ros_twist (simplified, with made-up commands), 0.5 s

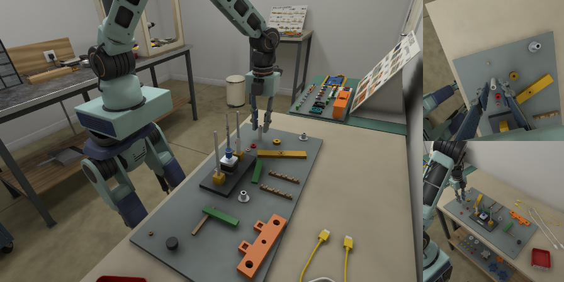R 452 213 68, 0 0 -100, 100 -1 0, 27. Base. Camera 714 -480 475, -48 70 -53, 85 53 -7

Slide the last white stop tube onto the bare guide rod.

twist: {linear: {x: -0.001, y: 0.000, z: 0.000}, angular: {x: 0.00, y: 0.00, z: 0.00}}
gripper: {position: 0.000}
cmd_vel: {linear: {x: 0.000, y: 0.000}, angular: {z: 0.000}}
